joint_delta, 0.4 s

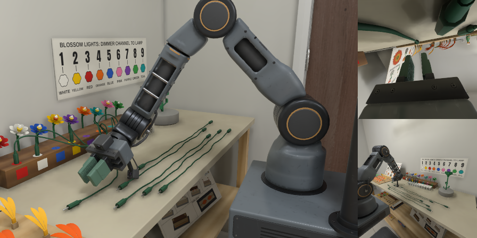R joints -12 35 113 93 55 37, 494 252 53, 15 87 -47, -98 17 1, 20. Torso joints 391. Base. Camera 51 790 366, 37 -89 -25, -92 -38 0

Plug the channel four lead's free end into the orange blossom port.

R447540467560470487500 B500500500
